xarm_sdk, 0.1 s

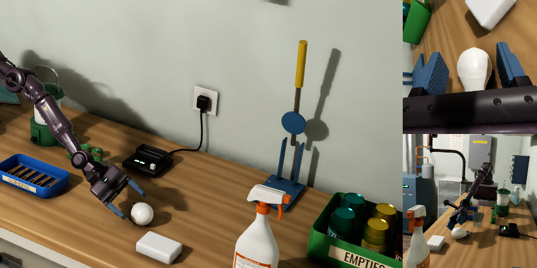R 726 -92 68, 93 -9 -35, -30 -72 -62, 67. Camera 1510 -1337 1062, -38 80 -47, 88 47 8
arm.set_servo_cartesian([726.1, -92.3, 68.2, -119.4, -44.6, -74.1])
arm.set_gripper_position(606)

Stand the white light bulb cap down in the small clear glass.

arm.set_servo_cartesian([730.0, -84.3, 56.2, -119.3, -44.6, -74.2])
